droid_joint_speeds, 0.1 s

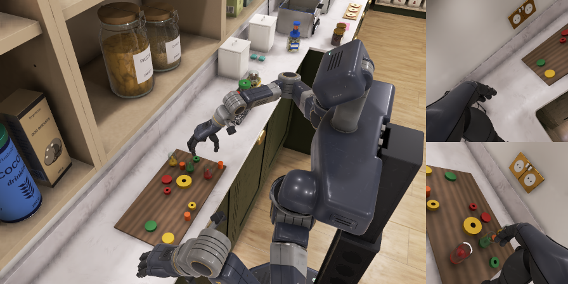R joints 44 78 -84 107 62 -67 30, 487 -84 112, 0 -1 -100, 83 55 -1, 71, tips 14 4 125, 23 90 126, 7 90 126, -9 40 66, -21 39 59. L joints 103 71 -39 110 88 -107 -3, 299 458 259, 0 0 -100, -100 0 0, 96, tips 15 12 123, 21 -106 124, 4 -106 125, -13 -107 122, -28 -104 102. Torso joints 626. Base. Camera 37 760 1047, 32 -66 -68, -90 -44 0

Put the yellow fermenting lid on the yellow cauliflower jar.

[-0.61, -0.08, 0.04, -0.65, 0.32, 0.33, -0.79, 0.25, 0.000, 0.000, 0.000, 0.000, 0.000, 0.000, 0.000, 0.000, 0.000, 0.000, 0.000, 0.000, 0.000, 0.000, 0.000, 0.01, -0.03, -0.02, 0.02, -0.02, 0.01, -0.01, 0.00, 0.000, 0.000, 0.000, 0.000, 0.000, 0.000, 0.000, 0.000, 0.000, 0.000, 0.000, 0.000, 0.000, 0.000, 0.000, 0.010, 0.000, 0.000, 0.00]
